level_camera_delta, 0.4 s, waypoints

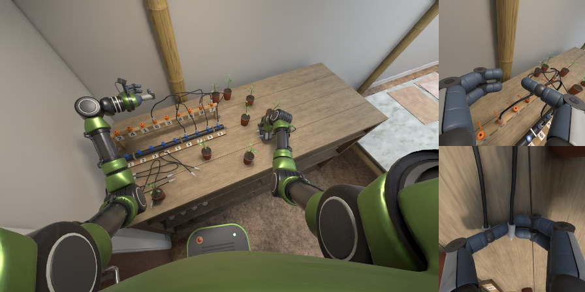R 260 848 569, -7 99 -9, 31 -7 -95, 8, tips 0 -14 127, 12 11 130, -12 11 131. L -324 504 589, 24 31 92, 97 0 -25, 28, tips 0 23 129, 12 -22 131, -12 -22 130. Base. Camera 1708, 0 86 51, 100 0 0

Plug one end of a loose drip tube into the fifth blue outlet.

R500508496498500500492t500504499i500496498m500496498 L500501501500500500501t500501500i500500500m500500500 B500500500
